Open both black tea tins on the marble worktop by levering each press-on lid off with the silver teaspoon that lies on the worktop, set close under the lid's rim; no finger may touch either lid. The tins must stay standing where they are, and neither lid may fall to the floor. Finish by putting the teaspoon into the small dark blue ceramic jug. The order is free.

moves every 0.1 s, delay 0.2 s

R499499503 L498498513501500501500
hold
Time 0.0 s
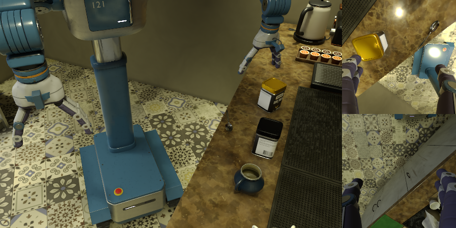C539 R434606368500600500594500534126t500425646i512574647m488574647e405522446 L579632484499600508406502466126t500575645i512426647m488426647e567558563

hold
hold
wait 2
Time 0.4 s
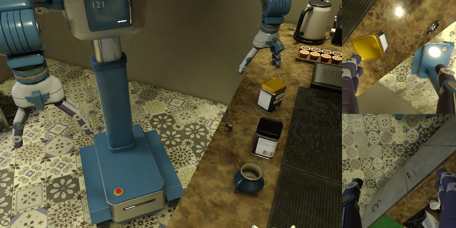C539 R434606368500600500594500534126t500425646i512574647m488574647e406522446 L580631483498600509406501466126t500575645i512426647m488426647e566553561

hold
hold
hold
L497498513t500499500i500501500m500501500
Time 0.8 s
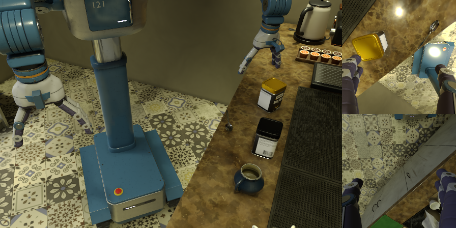C539 R434606368500600500594500534126t500425646i512574647m488574647e406522446 L580631484498600509406501466126t500575645i512426647m488426647e566553561

L490497508t500488500i500512500m500512500
L480497501500500500500
L469496494t500489500i500511500m500511500
L464495491499499500500t500493499i500510499m500510499
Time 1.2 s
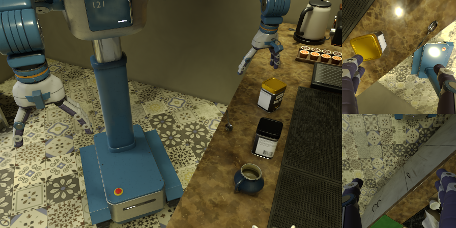C539 R434606368500600500594500534126t500425646i512574647m488574647e406522446 L574631481499600509406502467110t500564646i512437647m488437647e565547558

L475496496t500494500i500511500m500511500
Lt500494500i500511500m500511500
L500499509500500502500t500494500i500512500m500512500
Lt500493500i500512496m500512496
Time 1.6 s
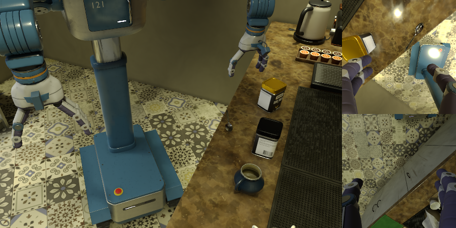C539 R433606367500600500594500534126t500425646i512574647m488574647e405522446 L566630476500600508406502466094t500558646i512447647m488447647e561534549

Lt500492500i500512492m500512492
Lt500492500i500513485m500513485
Lt500491497i500511487m500511487
L499497509t500491494i500510492m500510492
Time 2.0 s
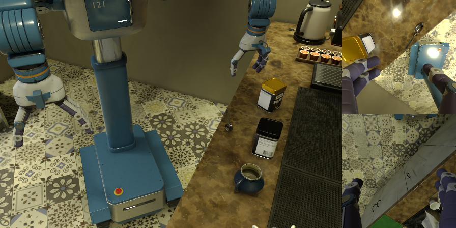C539 R434606368500600500594500534126t500425646i512574647m488574647e405522446 L566630477499600508406501466066t500548646i512466636m488466636e561534549

L499497510t500491490i500510497m500510497
Lt500489487i500506499m500506499
Lt500489489i500506499m500506499
Lt500491493i500504500m500504500
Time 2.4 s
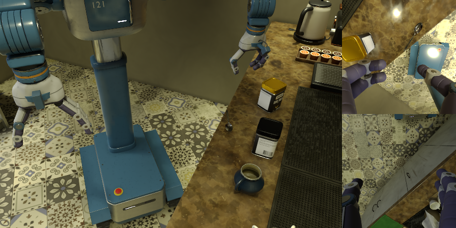C539 R434606368500600500594500534126t500425646i512574647m488574647e406522446 L566630477498600508406501466043t500535634i512475631m488475631e561534550

Lt500493497
Lt500494499i500502500m500502500
L501499509500500500500t500495500
L502500508500502499500t500494499i500501499m500501499
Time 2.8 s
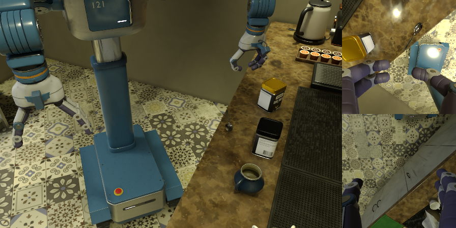C539 R434606368500600500594500534126t500425646i512574647m488574647e406522446 L566630477499600508406501466031t500527629i512479631m488479631e561534550

L504501506499505497500t500499501i500501500m500501500
L507503504498508495500t500498499i500503499m500503499
L510506502497512493500t500500501i500500501m500500501
L512507500497516491500t500499500i500499500m500499500
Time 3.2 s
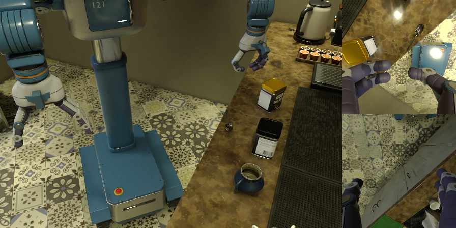C539 R434606368500600500594500534126t500425646i512574647m488574647e405522446 L568631476504600506404505473026t500523629i512480630m488480630e561534549

L513507497496520490500
L513508492496525488500i500499500m500499500
L511508488495529487500
L506508485495533487500
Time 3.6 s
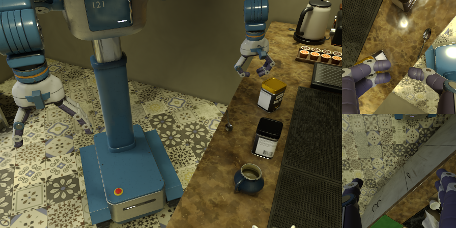C539 R434606368500600500594500534126t500425646i512574647m488574647e405522446 L574635470519598496402519501026t500522629i512479630m488479630e561534546

L500508482495536488500
L493509480495540488500
L485509478494544488500
L480506476494545489500
